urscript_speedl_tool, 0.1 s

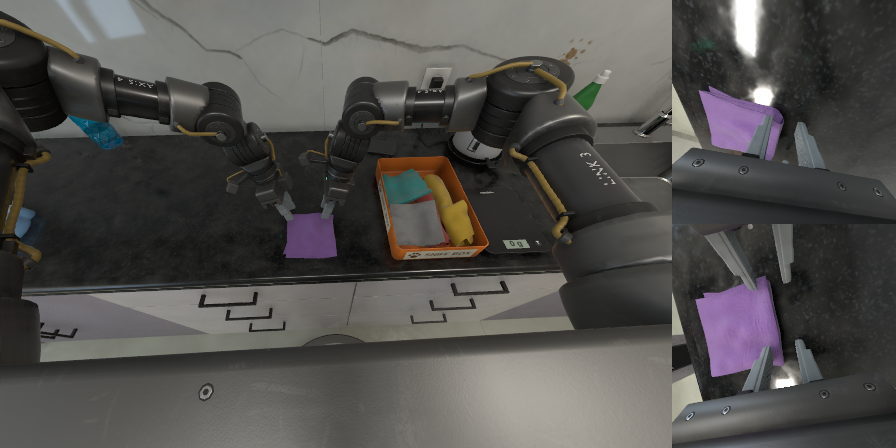R -29 494 381, -28 95 -14, -7 12 99, 32. L -128 494 376, 29 95 -11, -3 13 99, 32. Base. Head -3 56. Camera 523, 0 83 56, 100 0 0

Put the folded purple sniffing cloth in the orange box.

speedl(in_tool([0.003, 0.010, -0.022, -0.10, -0.01, -0.04]), a=5) # right
rq_move(172) # right
speedl(in_tool([-0.007, 0.008, -0.020, -0.11, -0.01, 0.02]), a=5) # left
rq_move(171) # left
set_base([0.000, 0.000, 0.00])
set_head([0.00, 0.00])
